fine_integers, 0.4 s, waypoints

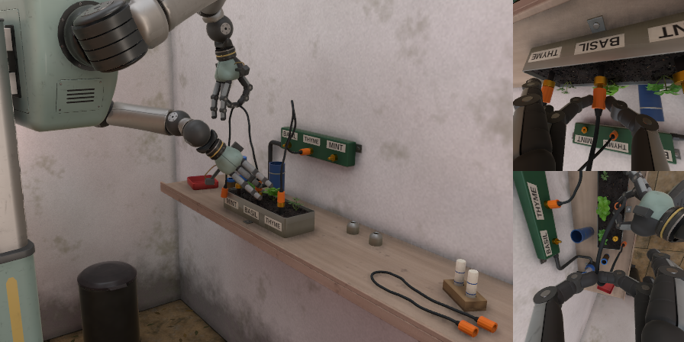R 616 40 1154, 27 -3 -96, -96 5 -27, 0, tips 0 -10 130, 23 78 145, 0 6 132, -23 78 145. L 595 -67 937, 65 -37 -67, 48 88 -1, 12, tips 0 17 144, 23 -87 141, 0 -13 146, -23 -79 145. Base. Camera -379 -1124 1349, 66 71 -25, 74 -68 1
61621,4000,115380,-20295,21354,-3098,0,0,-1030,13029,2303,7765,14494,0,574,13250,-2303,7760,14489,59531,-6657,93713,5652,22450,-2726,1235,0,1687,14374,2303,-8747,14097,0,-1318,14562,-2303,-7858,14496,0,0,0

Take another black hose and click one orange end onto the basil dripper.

61627,4009,115374,-20263,21355,-3091,0,0,725,11622,2303,7831,14494,0,-2215,10837,-2303,7809,14474,59293,-6578,92321,5670,22518,-2675,0,0,-916,13008,2303,-8723,14112,0,2511,12156,-2303,-7821,14513,-4,7,3
